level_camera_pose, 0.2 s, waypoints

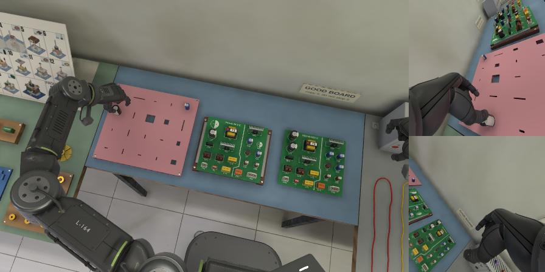R 398 652 206, 0 100 0, -4 0 100, 29, tips 13 10 104, 12 68 105, 6 37 63, -8 34 56, -18 32 50. L -266 935 414, 1 100 -1, -87 0 -50, 20, tips 13 -17 104, 12 -62 106, 5 -36 62, -9 -33 56, -18 -33 50. Base. Camera 1009, 0 95 32, 100 0 0
R600663301500600500496500600029t500500500i500500500m500500500r500500500l500500500 L434734354501600499413500450020t500500500i500500500m500500500r500500500l500500500 B500500500

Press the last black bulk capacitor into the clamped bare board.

R600663301500600500496500600030r500500499 L428737356500600500416500446019m500500501l500501500
